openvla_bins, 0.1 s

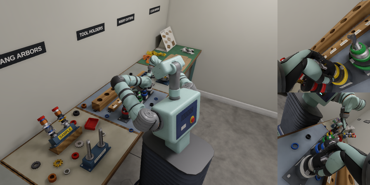R 93 -97 1756, -6 84 54, -45 46 -76, 46, tips 13 10 104, 20 69 105, 5 69 105. L -47 41 1528, -6 84 55, 96 20 -20, 47, tips 13 -9 105, 20 -69 106, 5 -68 106. Base. Camera 1002, 6 -84 -55

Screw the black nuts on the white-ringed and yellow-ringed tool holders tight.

128 128 128 127 139 135 98 129 134 128 128 125 128 128 124 128 128 128 128 127 140 136 137 129 128 128 128 129 128 128 125 128 128 128 128
